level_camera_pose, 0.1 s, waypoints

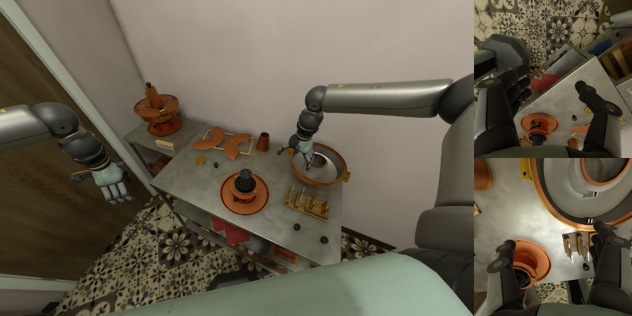R 265 548 481, 5 99 9, 85 1 -53, 126, tips 0 -74 145, 23 71 147, 0 72 146, -23 72 147. L -411 519 304, 0 100 0, -32 0 95, 74, tips 0 47 145, 23 -44 146, 0 -45 147, -23 -45 147. Base. Head -10 48. Camera 729, 0 75 66, 100 0 0
R566637370505599509585501447126t500500500i500500500m500500500r500500500 L397630326500600500468500595074t500500500i500500500m500500500r500500500 B500500500 E500500

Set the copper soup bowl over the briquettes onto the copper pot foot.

R578639375504600506583501445126i500500499r500500499 L397630326500600500468500595075
